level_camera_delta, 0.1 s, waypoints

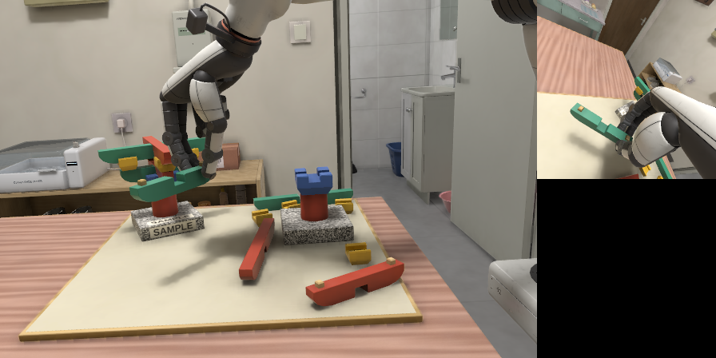R -120 157 717, -1 100 -1, -78 0 62, 14, tips 21 47 176, 34 81 178, 9 82 178, -14 61 80, -31 59 73. Base. Camera 324, -2 25 97, 100 6 0

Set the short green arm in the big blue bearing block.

R553501519501522498486t503529490i497485494m498487494r500500500l501499501 B500500500
